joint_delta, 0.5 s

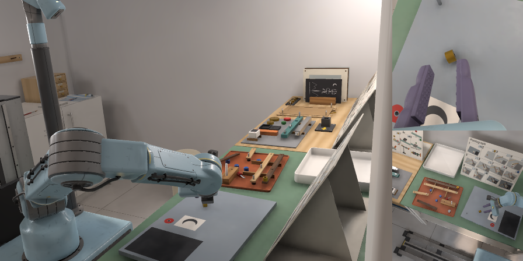R joints 31 59 73 115 -21 42 89, 437 256 71, -32 69 -65, 91 42 0, 28. Torso joints 416. Base. Camera 890 -628 559, -46 84 -28, 89 46 -7

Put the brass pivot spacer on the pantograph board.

R435486491434407678379500 B500500500
